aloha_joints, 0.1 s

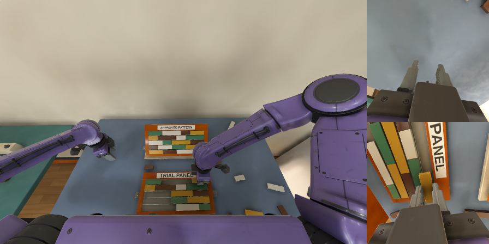R joints 118 20 45 133 -66 -54 18, 270 -78 51, -15 0 -99, 99 1 -15, 22. L joints 138 87 25 124 -71 -89 -5, 384 365 73, 0 0 -100, -93 -37 1, 40. Torso joints 816. Base. Head 0 52. Camera 126 0 665, 62 0 -78, 0 -100 0
[2.413, 1.513, 0.430, 2.162, -1.245, -1.546, -0.095, 0.43, 2.056, 0.347, 0.789, 2.314, -1.149, -0.949, 0.323, 0.23, 0.816, 0.000, 0.000, 0.000, 0.001, 0.902]

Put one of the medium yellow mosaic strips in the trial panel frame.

[2.412, 1.512, 0.429, 2.162, -1.247, -1.544, -0.094, 0.43, 2.049, 0.342, 0.786, 2.308, -1.156, -0.945, 0.324, 0.15, 0.816, 0.000, 0.000, 0.000, 0.001, 0.902]
